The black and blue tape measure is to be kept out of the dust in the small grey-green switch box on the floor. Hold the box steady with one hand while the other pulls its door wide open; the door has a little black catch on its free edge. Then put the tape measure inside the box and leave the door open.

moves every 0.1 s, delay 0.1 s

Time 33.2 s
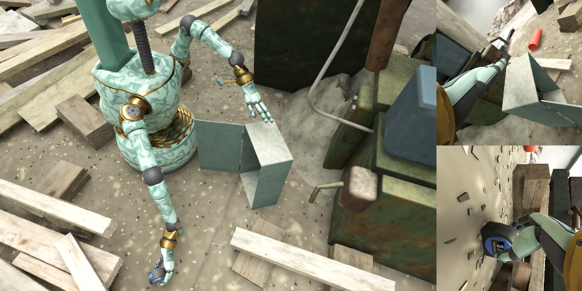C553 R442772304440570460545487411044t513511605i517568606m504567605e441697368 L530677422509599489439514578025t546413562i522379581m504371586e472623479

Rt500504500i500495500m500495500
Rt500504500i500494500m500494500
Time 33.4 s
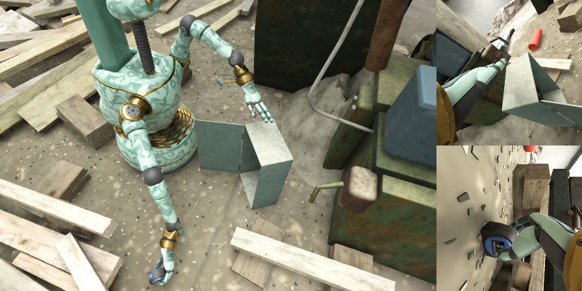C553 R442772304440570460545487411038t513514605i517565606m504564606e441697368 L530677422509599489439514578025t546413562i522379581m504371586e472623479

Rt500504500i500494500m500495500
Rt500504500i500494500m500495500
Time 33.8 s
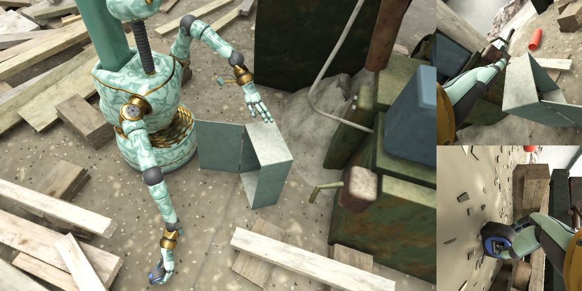C553 R442772304440570460545487411030t513517605i517559606m504559606e441697368 L530677422509599489439514578025t546413562i522379581m504371586e472623479

Rt502529490i500482494m500490496
Rt504538484i500476490m500487495
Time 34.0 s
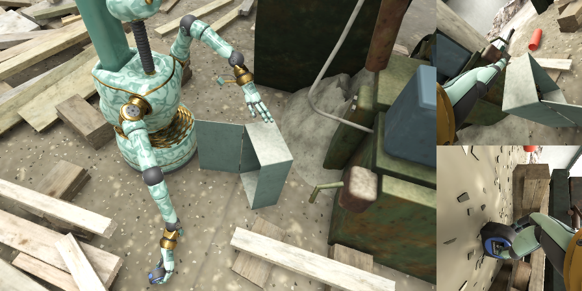C553 R442772304440570460545487411028t513518605i517558606m504558606e441697368 L530677422509599489439514578025t546413562i522379581m504371586e472623479

R500493502t504536484i499476490m500487495
R501482503500499500500t504537483i498474489m500485494
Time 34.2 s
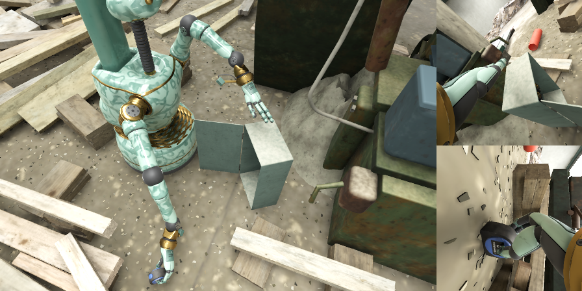C553 R442771304441570460545488411026t513519604i520557605m504558605e442696367 L530677422509599489439514578025t546413562i522379581m504371586e472623479

R507478510500495501500i497475490
R516485523500488500500
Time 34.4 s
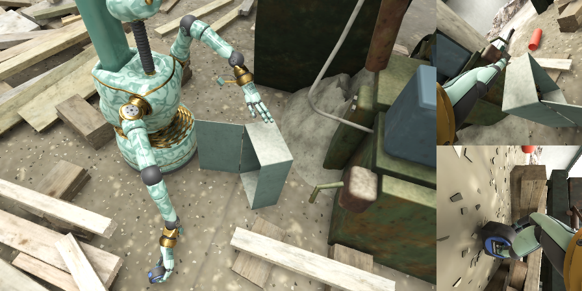C553 R442767305441570459546488412026t513519604i517557605m503557605e442692366 L530677422509599489439514578025t546413562i522379581m504371586e472623479

R523493532500484500500e505485497
R525497535500482500500
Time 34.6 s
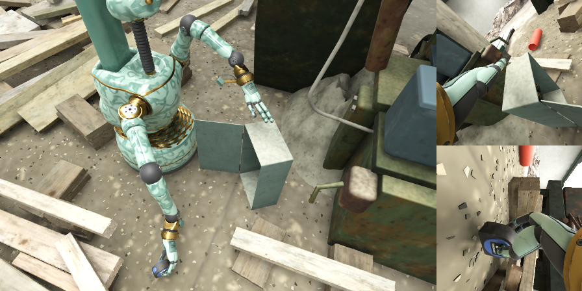C553 R449765313447570451558488420026t512518605i524554605m504558605e443684364 L530677422509599489439514578025t546413562i522379581m504371586e472623479

R526499535500481500500
R526500535500481500500t507539483i492479491
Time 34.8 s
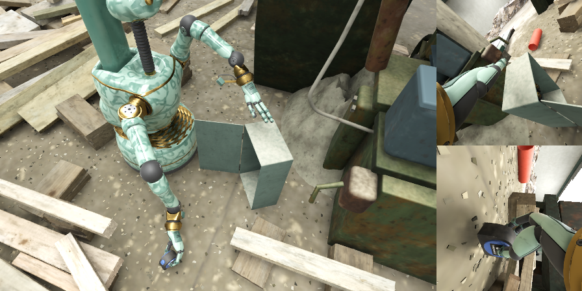C553 R453765318453570446567488427026t511517605i524554605m504558605e444683364 L530677422509599489439514578025t546413562i522379581m504371586e472623479

R526500536500481500500
R526500536500481500500t508540482i495478490
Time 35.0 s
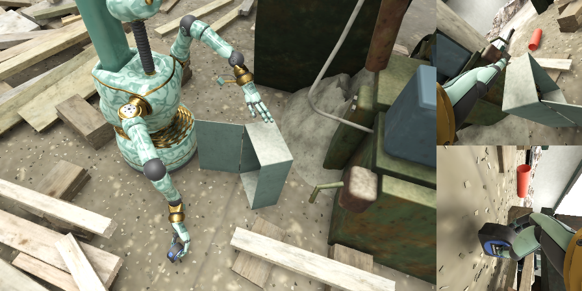C553 R459765326462570439577488437026t512518605i517556605m503557605e446682365 L530677422509599489439514578025t546413562i522379581m504371586e472623479

R526500535500481500500t505540482i503477491m501489496
R525500534500481500500t500539482
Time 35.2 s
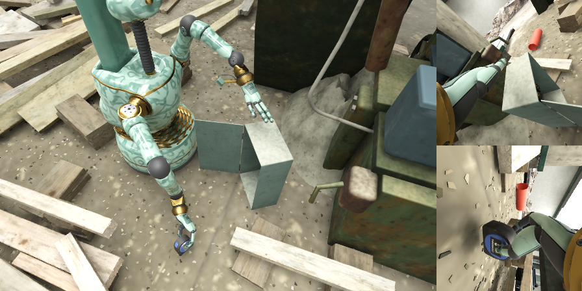C553 R465765334471570434585487449024t519518605i512556605m502554604e449682367 L530677422509599489439514578025t546413562i522379581m504371586e472623479

R525500535500481500500e511505509
R525500535500482501500t496538482i504476490
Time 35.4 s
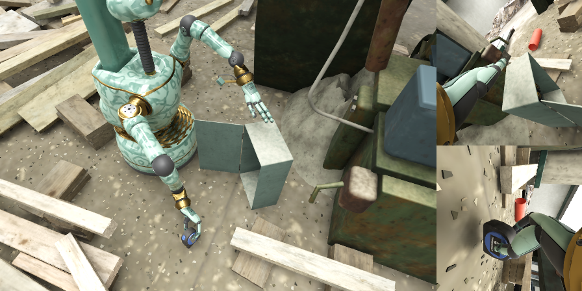C553 R471765341481570431592487462024t520519604i512557605m503554604e453682369 L530677422509599489439514578025t546413562i522379581m504371586e472623479

R526499534500481501500
R526499534500481500500t495537483i504475490
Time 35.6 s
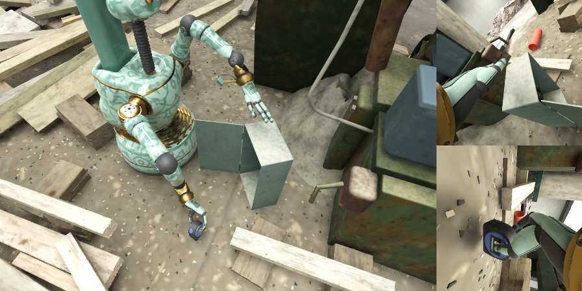C553 R477765349490570429596488475024t519519604i515557605m503555605e455683371 L530677422509599489439514578025t546413562i522379581m504371586e472622479

R525499534500481500500
R525499534500481500500
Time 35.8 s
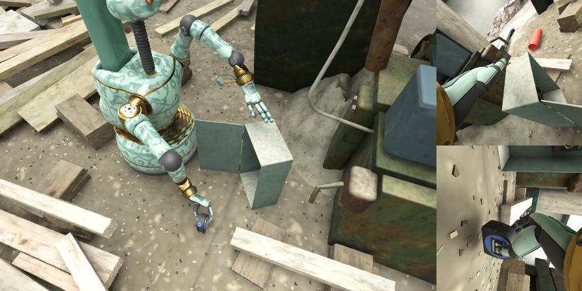C553 R483765357501569428599488490025t515519604i513557605m503556605e458683374 L530677422509599489439514578025t546413562i522379581m504371586e472623479

R525499534500481499500
R525500533500481500500
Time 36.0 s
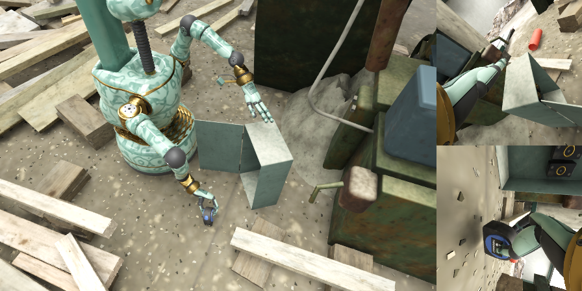C553 R489765364512569429599488505025t515519604i512557605m503556605e462683377 L530677422509599489439514578025t546413562i522379581m504371586e472623479

R526500533500482500500t498537483i504474489m501487495e509502512
R526499533500482500500
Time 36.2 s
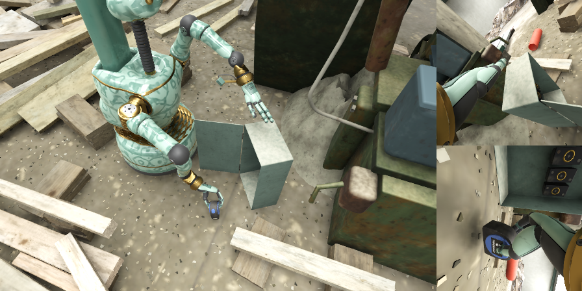C553 R495765372522569431597488519025t515519604i513557605m503556605e464684381 L530677422509599489439514578025t546413562i522379581m504371586e472623479

R525499533501481500500
R525498533501481500500i497476490m501485494
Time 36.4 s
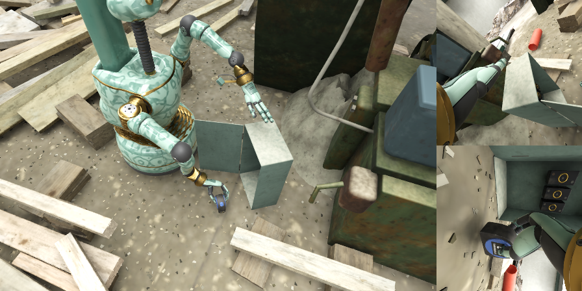C553 R501765379531570435594488532025t509519604i521556605m503558606e466684383 L530677422509599489439514578025t546413562i522379581m504371586e472623479

R525499532500482500500i496479491
R524499530500482500500t509537484m500484493
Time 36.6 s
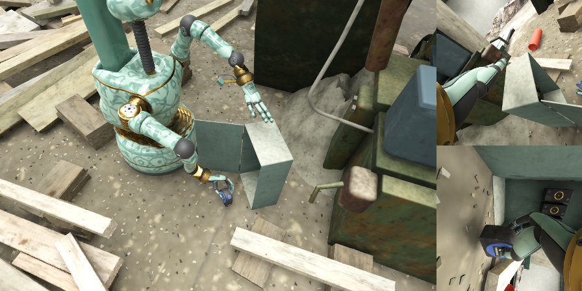C553 R507765387540570441588488545024t505519604i524553605m505559606e468683387 L530677422509599489439514578025t546413562i522379581m504371586e472623479

R520499526500484500500t512538484i493482492m499483493
R515499519500489499500
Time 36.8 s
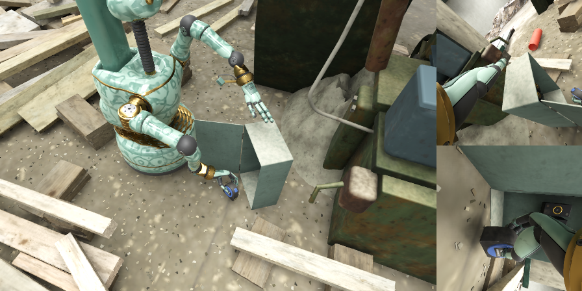C553 R513765394548570447581488557024t504519603i522553605m505559606e470683390 L530677422509599489439514578025t546413562i522379581m504371586e472623479

R509499511500494499500t514538483i495480491
hold
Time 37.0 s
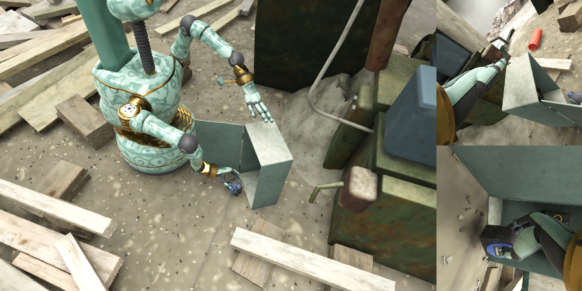C553 R516765397552569450577488563025t506519604i521555605m504559606e471683392 L530677422509599489439514578025t546413562i522379581m504371586e472623479

R500499501500499500500
hold
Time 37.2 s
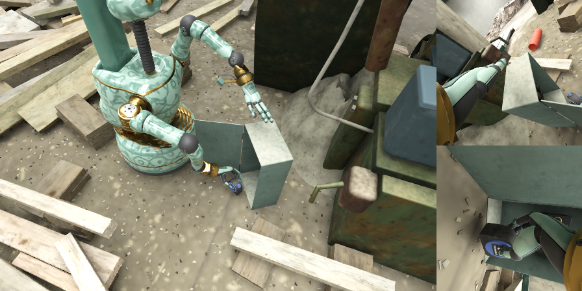C553 R516765398552570451576488563025t510518604i521555605m504558606e471683393 L530677422509599489439514578025t546413562i522379581m504371586e472623479

Rt509539482i495477490m500486494
hold
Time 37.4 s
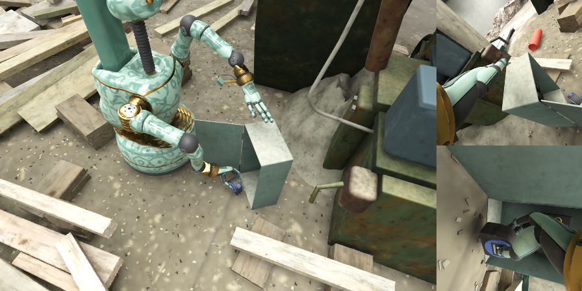C553 R516765398552570451576488564026t511518604i522555605m504557606e471683393 L530677422509599489439514578025t546413562i522379581m504371586e472623479

hold
hold
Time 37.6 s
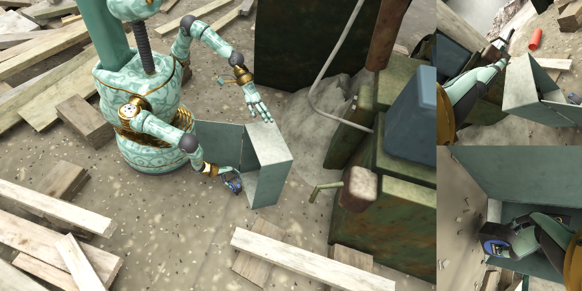C553 R516765398552570451576488564025t513518604i525554605m505557605e471683393 L530677422509599489439514578025t546413562i522379581m504371586e472623479

R500500500t508539482i491477489
hold
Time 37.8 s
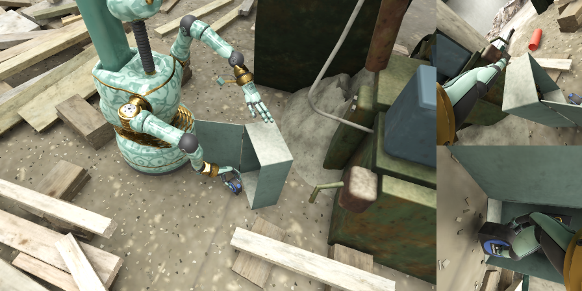C553 R516765398552570451576488564025t513517605i526554605m505557605e471683393 L530677422509599489439514578025t546413562i522379581m504371586e472623479

R499499500
hold
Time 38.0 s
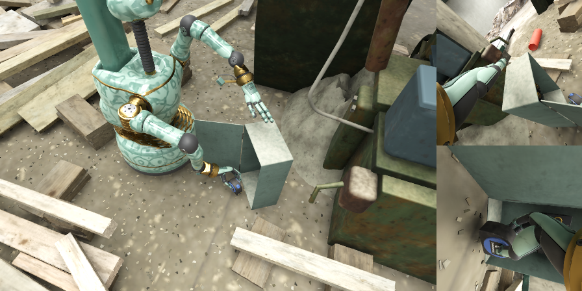C553 R516765398552570451576488564026t516517605i521556605m504556605e471683393 L530677422509599489439514578025t546413562i522379581m504371586e472623479

R502499500
R510500501
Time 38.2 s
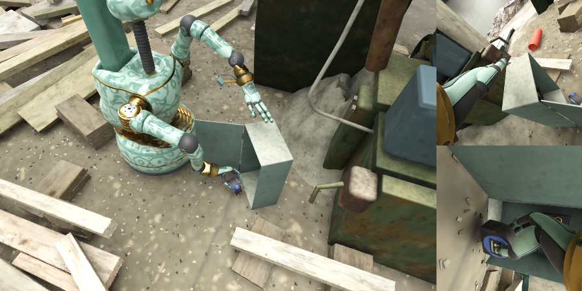C553 R516765398552570451576488564025t518517605i520556605m504555605e471683392 L530677422509599489439514578025t546413562i522379581m504371586e472623479

R519502502
R527503504t502540482i496475489m500490496
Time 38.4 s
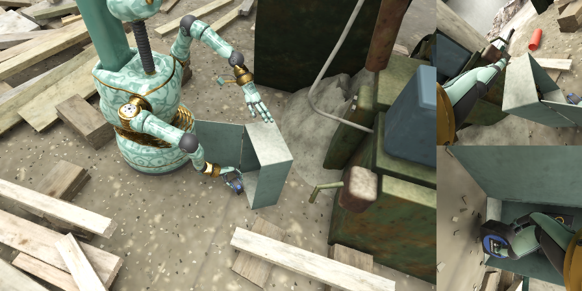C553 R519766398552570451576488564025t518517605i520556605m504555605e471683393 L530677422509599489439514578025t546413562i522379581m504371586e472623479

R531503504
R532503504
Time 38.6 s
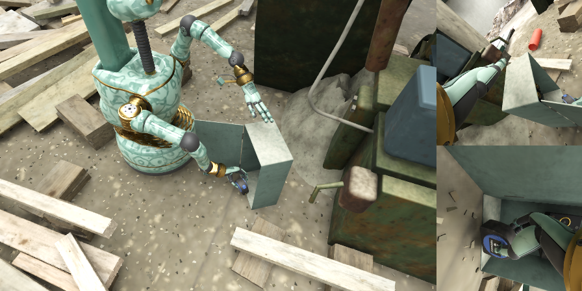C553 R526767399552570451576488564025t518517605i521556605m504555605e472685395 L530677422509599489439514578025t546413562i522379581m504371586e472623479

R532504504
R526505504t500540482
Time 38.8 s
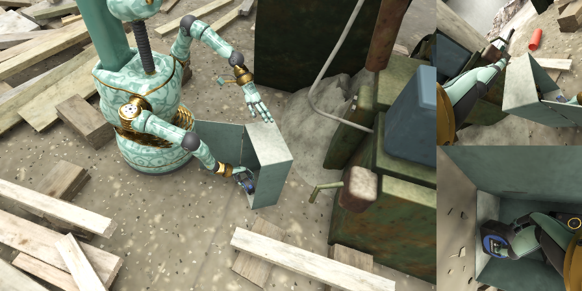C553 R535768400552570451576488564025t518517605i521556605m504555605e472690400 L530677422509599489439514578025t546413562i522379581m504371586e472623479

R518505503
R509506502
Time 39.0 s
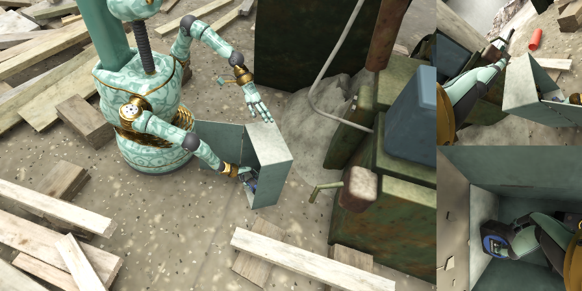C553 R539769400552570451576488564025t517518605i521556605m504555605e472692401 L530677422509599489439514578025t546413562i522379581m504371586e472623479

R502506501500501500500
R499504500
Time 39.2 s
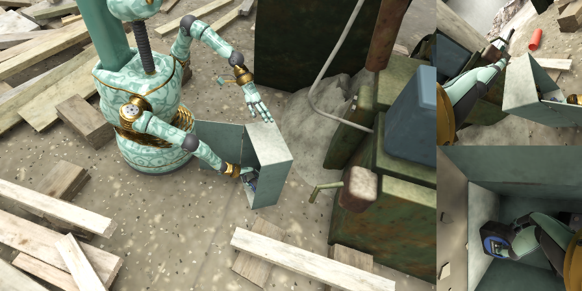C553 R540771401552570451576488563025t515518604i521556605m504556605e471696403 L530677422509599489439514578025t546413562i522379581m504371586e472623479

R499502500500500500500t504539483m501487495
hold
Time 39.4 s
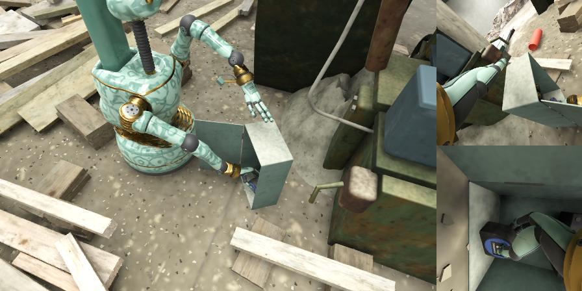C553 R540771401552570450577488563026t513518604i521556605m504557605e470697404 L530677422509599489439514578025t546413562i522379581m504371586e472623479

hold
R499502499t503521494i497486495m500493497
Rt499500500i499500500m499500500
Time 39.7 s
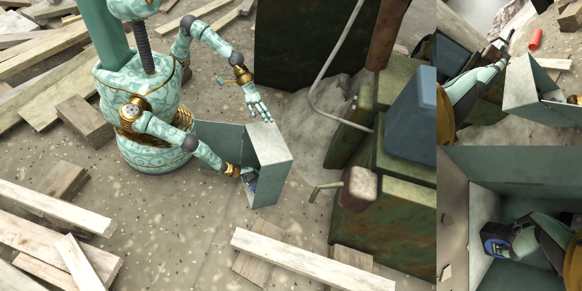C553 R540771401552569450577488563026t512518604i521556605m505557605e470697404 L530677422509599489439514578025t546413562i522379581m504371586e472623479

R498501500t500499500i500502500m499501500
Rt500498500i501503500m500503500
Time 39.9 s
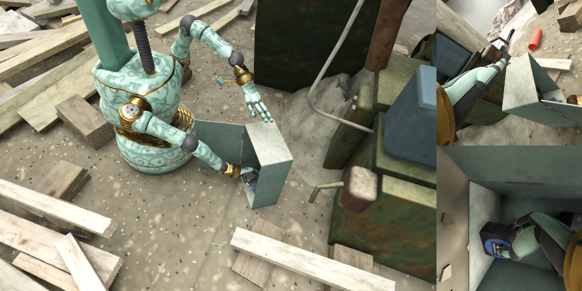C553 R540771401552569450577488563027t512517604i520556605m504558605e470698404 L530677422509599489439514578025t546413562i522379581m504371586e472623479

Rt501497500i501503500m500503500
Rt501493500i500507500m500507500
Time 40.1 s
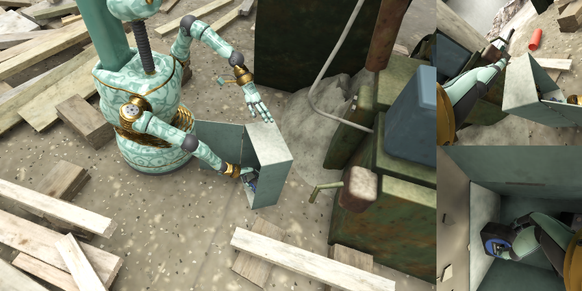C553 R540772401552570450577488563031t512516604i521559605m504560606e470697404 L530677422509599489439514578025t546413562i522379581m504371586e472623479

Rt501487500i498515500m500515500
hold
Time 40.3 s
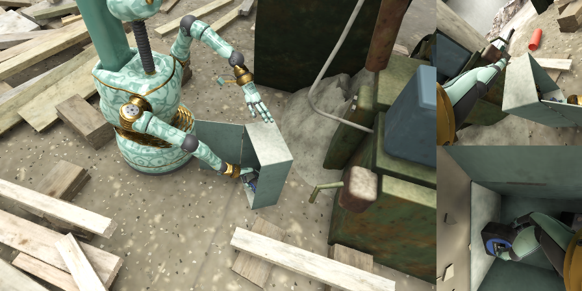C553 R540772401552570451577488563035t512514605i521561605m504562606e470697404 L530677422509599489439514578025t546413562i522379581m504371586e472623479

Rt500493500i497509500m500509500
Rt500498500
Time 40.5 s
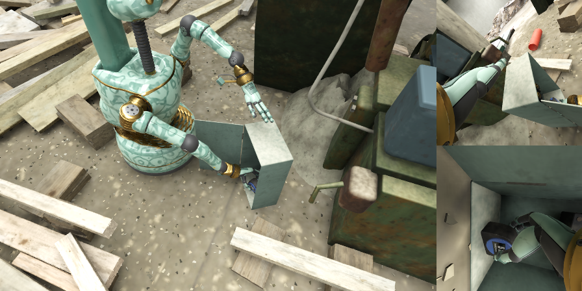C553 R540772401552570451577488563053t513506605i520571606m504572606e470697404 L530677422509599489439514578025t546413562i522379581m504371586e472623479

hold
hold
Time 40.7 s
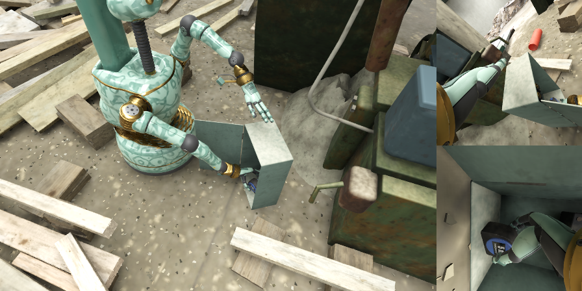C553 R540772401552570451577488563058t513504605i518574605m504575606e470697403 L530677422509599489439514578025t546413562i522379581m504371586e472623479

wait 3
R499499501
R497495503
R493489507
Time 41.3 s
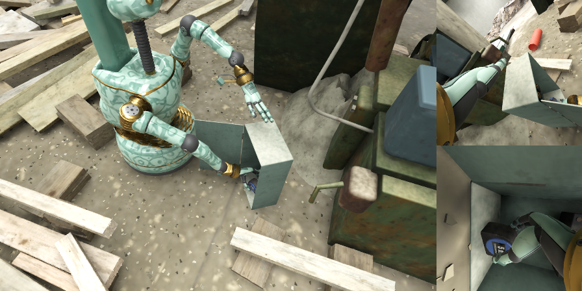C553 R540771401552570451577488563058t513504605i518574605m504575606e470697404 L530677422509599489439514578025t546413562i522379581m504371586e472623479

R488484511
R485480513e507473493
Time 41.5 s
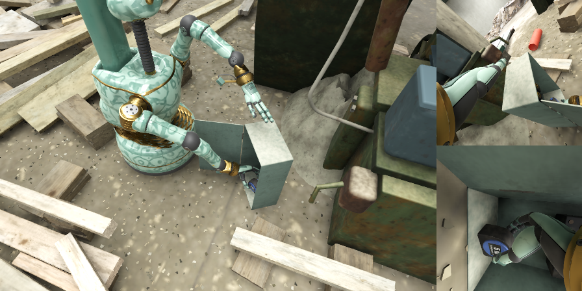C553 R538768403552570451577488563058t513504605i518574605m504575606e472693403 L530677422509599489439514578025t546413562i522379581m504371586e472623479

R481480503e504474489
R475484486
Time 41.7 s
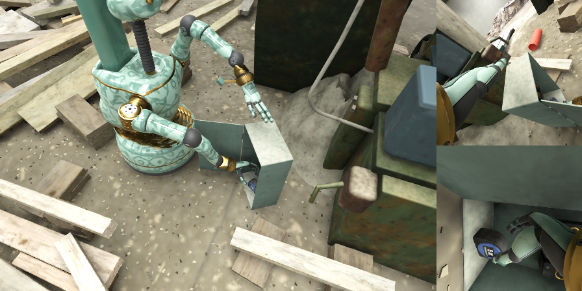C553 R534764405552570450577488563058t513504605i518574605m504575606e473687402 L530677422509599489439514578025t546413562i522379581m504371586e472623479

R471488472
R470490465
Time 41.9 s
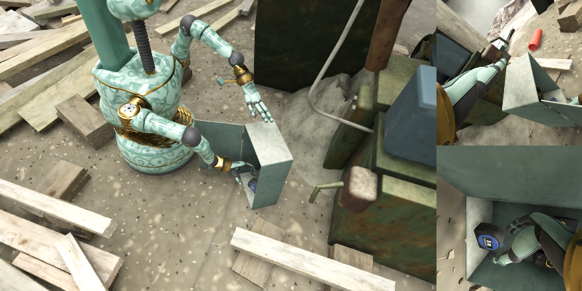C553 R528761401552569451576488563058t513504605i518574605m504575606e474681398 L530677422509599489439514578025t546413562i522379581m504371586e472622479

R471492464
R473493466
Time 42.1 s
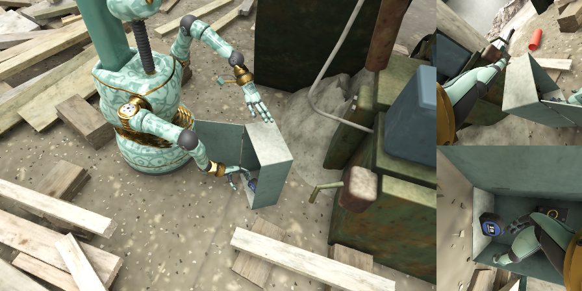C553 R520758391552570451576487563058t513504605i518574605m504575606e470676389 L530677422509599489439514578025t546413562i522379581m504371586e472622479

R477493471
R483495479
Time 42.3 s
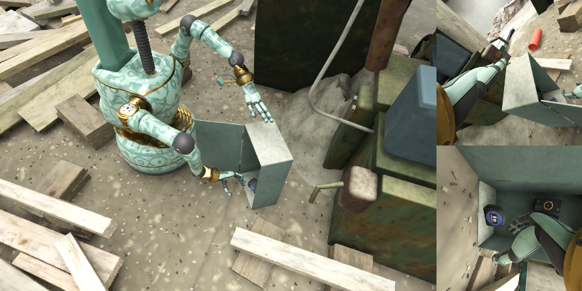C553 R516757385552570451576487563058t513504605i518574605m504575606e469675386 L530677422509599489439514578025t546413562i522379581m504371586e472622479

R490497487
hold
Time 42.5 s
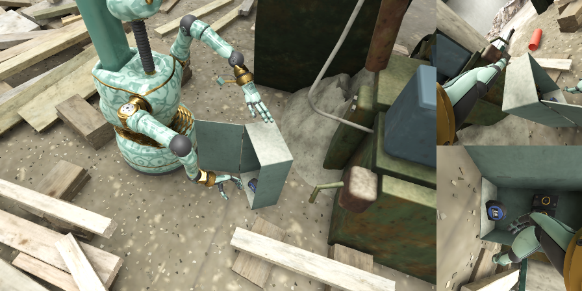C553 R513756381552570451576487563058t513504605i518574605m504575606e466673382 L530677422509599489439514578025t546413562i522379581m504371586e472622479

hold
hold
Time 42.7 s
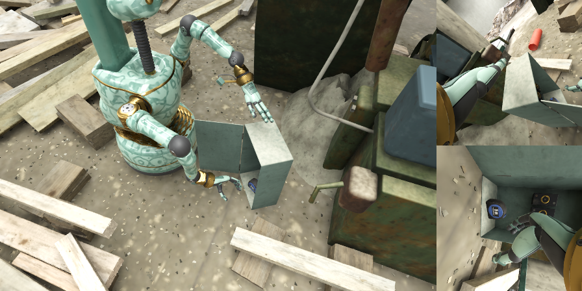C553 R512756380552570451576488563058t513504605i518574605m504575606e466673382 L530677422509599489439514578025t546413562i522379581m504371586e472622479

hold
hold
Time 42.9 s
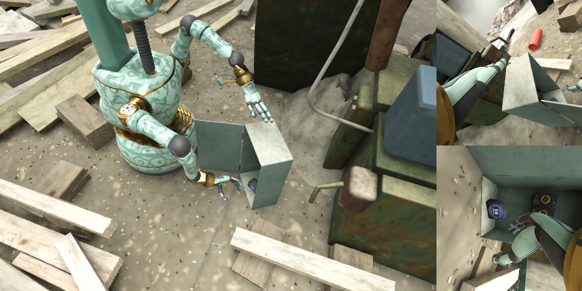C553 R513756380552570451577488563058t513504605i518574605m504575606e466673382 L530677422509599489439514578025t546413562i522379581m504371586e472622479

hold
hold
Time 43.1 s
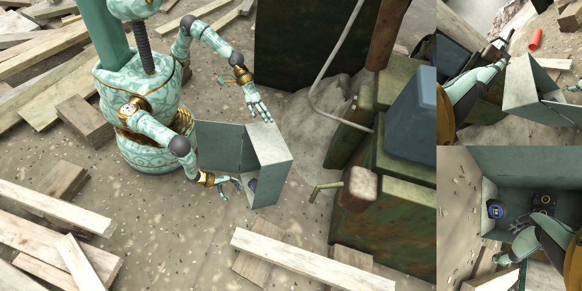C553 R513756381552570451577488563058t513504605i518574605m504575606e466673382 L530677422509599489439514578025t546413562i522379581m504371586e472622479

hold
hold
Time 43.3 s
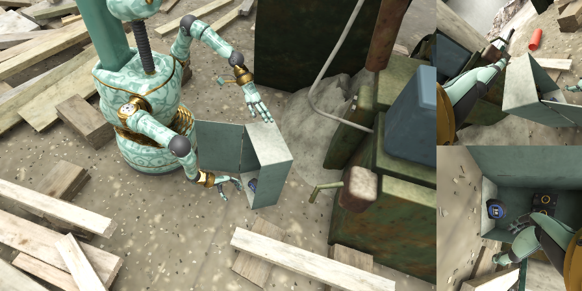C553 R513756381552570451577488563058t513504605i518574605m504575606e466673382 L530677422509599489439514578025t546413562i522379581m504371586e472622479

done
